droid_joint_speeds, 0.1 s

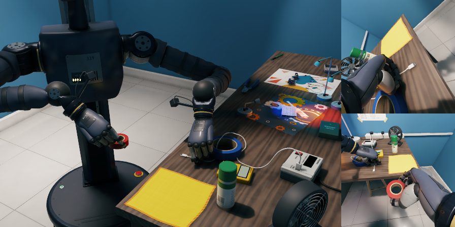R joints 85 32 -86 115 -117 49 -98, 470 72 80, -21 53 -82, 93 36 0, 37, tips 14 11 124, 15 81 125, 7 45 62, -10 43 56, -22 42 50. L joints 35 63 -31 112 63 -67 -3, 536 318 -3, 12 15 -98, -83 56 -1, 0, tips 17 -41 107, 19 -53 108, 7 -44 63, -10 -42 57, -22 -42 51. Torso joints 485. Camera 1397 19 652, -86 21 -47, 24 97 -2

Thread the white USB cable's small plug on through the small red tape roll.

[0.00, 0.00, 0.00, 0.00, 0.00, 0.00, 0.00, 0.78, 0.000, 0.000, 0.000, 0.000, 0.000, 0.000, 0.000, 0.000, 0.000, 0.000, 0.000, 0.000, 0.000, 0.000, 0.000, 0.02, 0.00, 0.01, 0.01, 0.02, -0.02, 0.00, 1.00, 0.000, 0.000, 0.000, 0.000, 0.000, 0.000, 0.000, 0.000, 0.000, 0.000, 0.000, 0.000, 0.000, 0.000, 0.000, 0.000]
